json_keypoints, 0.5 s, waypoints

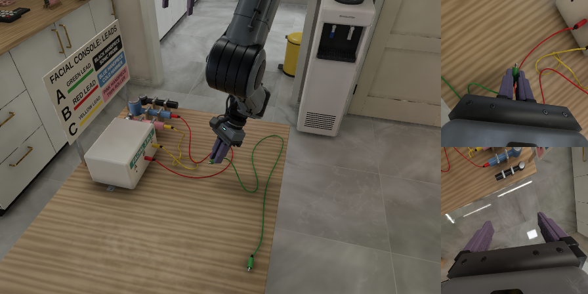R 565 12 386, 8 11 -99, 99 14 10, 94. L 166 340 95, 18 43 -89, 92 -40 0, 12. Base. Camera -256 948 816, 41 -61 -67, -83 -56 0
{"right": {"points": [554.6, -1.2, 504.7, 508.5, 4.7, 380.3, 620.9, 20.1, 391.6]}, "left": {"points": [143.9, 288.6, 201.1, 180.8, 333.4, 94.8, 151.1, 346.3, 94.9]}, "base": [0.0, 0.0, 0.000]}

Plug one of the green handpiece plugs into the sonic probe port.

{"right": {"points": [554.6, -1.3, 504.8, 508.5, 4.7, 380.3, 620.8, 20.1, 391.6]}, "left": {"points": [265.3, 160.5, 199.5, 314.1, 188.6, 93.0, 301.3, 203.9, 93.1]}, "base": [-0.1, 0.0, 0.000]}
